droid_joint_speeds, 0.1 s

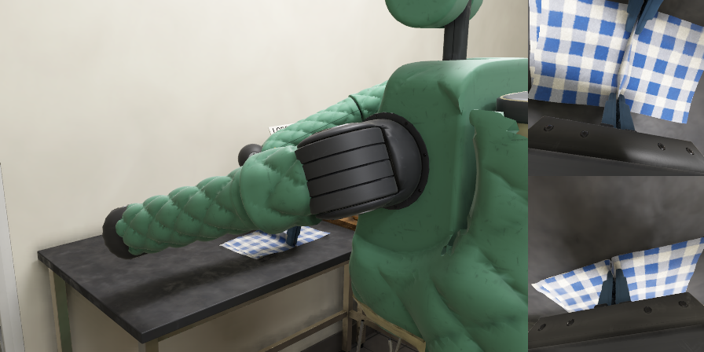R joints 97 36 -116 101 -77 74 -121, 732 -142 17, -23 0 -97, 0 -100 0, 2. L joints 68 16 -86 114 55 -98 94, 611 -142 16, 24 0 -97, 1 -100 0, 3. Torso joints 678. Base. Camera -460 851 583, 74 -62 -25, -64 -77 -1

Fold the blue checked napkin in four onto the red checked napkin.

[0.05, 0.02, 0.03, 0.03, 0.03, 0.05, 0.01, 1.00, 0.04, -0.01, 0.05, 0.03, 0.06, -0.06, 0.01, 0.99, 0.004, 0.000, 0.000, 0.00]
